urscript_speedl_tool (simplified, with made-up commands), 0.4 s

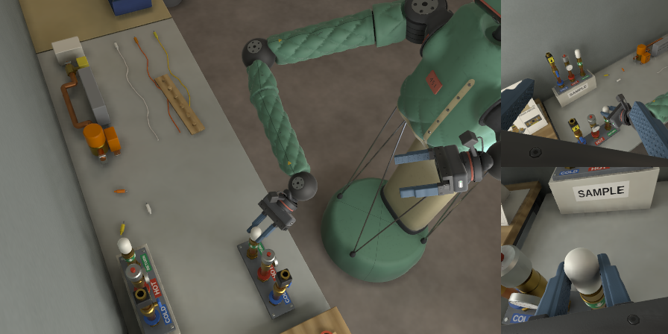R 98 1334 562, -65 53 -54, -64 0 77, 31. L 386 862 510, -92 38 2, 18 38 91, 110. Base. Camera 1523, 5 86 51, 100 -6 0

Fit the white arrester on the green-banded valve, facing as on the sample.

right: speedl(in_tool([0.003, 0.000, -0.006, 0.00, 0.00, 0.00]), a=5)
right: rq_move(144)
left: speedl(in_tool([0.000, 0.000, 0.000, 0.00, 0.00, 0.00]), a=5)
left: rq_move(0)
set_base([0.000, 0.000, 0.000])
